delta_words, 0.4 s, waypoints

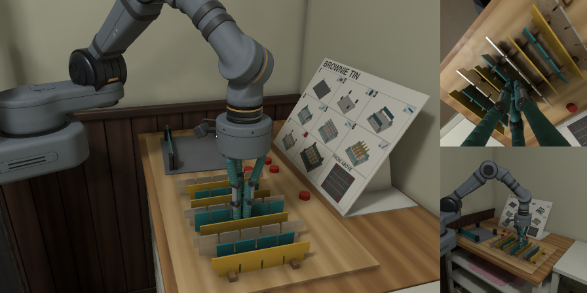R 41 419 620, -1 100 0, -26 0 97, 7. Base. Camera 470, 0 41 91, 100 0 0

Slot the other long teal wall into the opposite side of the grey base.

R left 1 up 54 away 8 tipaway 0 close 7 B500500500
